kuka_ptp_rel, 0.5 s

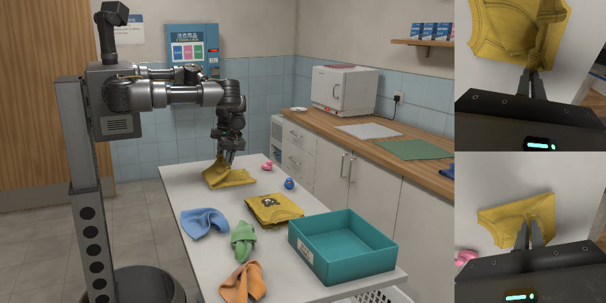R joints 89 8 -112 79 -65 15 72, 522 -66 920, -18 12 -98, -98 0 18, 7. L joints 90 8 -113 78 -64 17 71, 524 70 920, -18 -12 -98, -98 2 18, 6. Torso joints 817. Base. Camera 36 -1542 1533, 29 89 -34, 95 -32 -2

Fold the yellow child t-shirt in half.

R: PTP_REL {A1 -4.10, A2 -6.99, A3 -6.00, A4 -21.03, A5 1.59, A6 9.43, A7 -11.60}
R: GRIP(5.6)
L: PTP_REL {A1 -4.27, A2 -7.92, A3 -6.50, A4 -22.18, A5 1.12, A6 10.30, A7 -11.59}
L: GRIP(6.0)
